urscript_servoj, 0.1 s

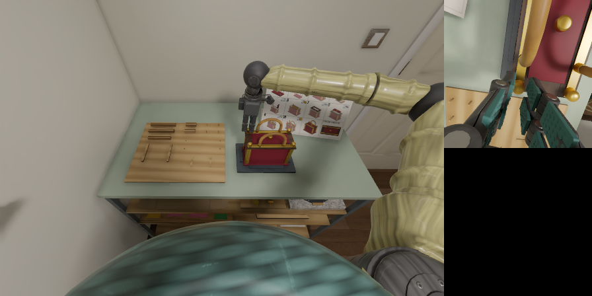R joints 91 55 87 116 89 87 -11, 661 -221 181, 0 1 -100, -95 30 0, 18. Torso joints 703. Base. Head -10 51. Camera 125 -14 725, 62 -11 -78, -17 -99 0
servoj([1.5876, 0.9579, 1.5130, 2.0304, 1.5610, 1.5215, -0.1959])
rq_move(213)
set_torso([0.703])
set_base([0.000, 0.000, 0.0000])
set_head([-0.1733, 0.8891])

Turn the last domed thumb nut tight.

servoj([1.5806, 0.9574, 1.5215, 2.0295, 1.5619, 1.5264, -0.6418])
set_base([0.000, 0.000, 0.0001])
